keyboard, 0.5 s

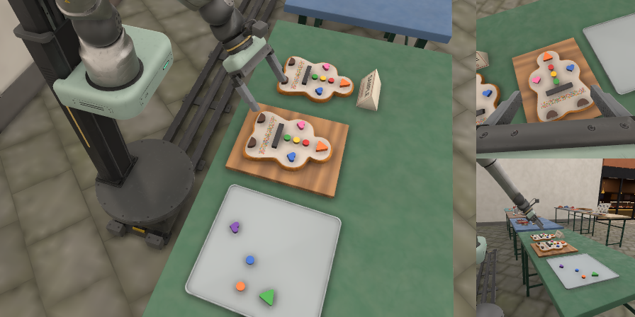R 75 617 627, 53 76 -37, -57 0 -82, 110. Camera 783, 0 82 57, 100 -1 0

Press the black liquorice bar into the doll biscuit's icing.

> a3 r9 w4
